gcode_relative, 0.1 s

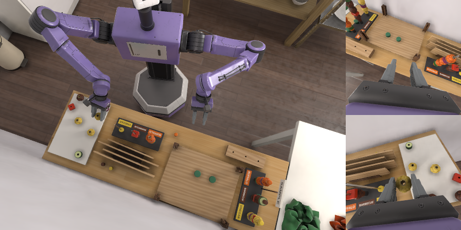R 490 -222 153, 64 -20 -74, -30 -96 0, 41. L 473 301 249, 67 0 -74, 0 -100 0, 39. Base. Camera 701 207 1303, -23 -3 -97, -12 99 0

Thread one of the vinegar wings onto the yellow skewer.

T1 G91 G1 X5.7 Y14.7 Z16.9 A-0.1 B0.0 C0.9 S37.7
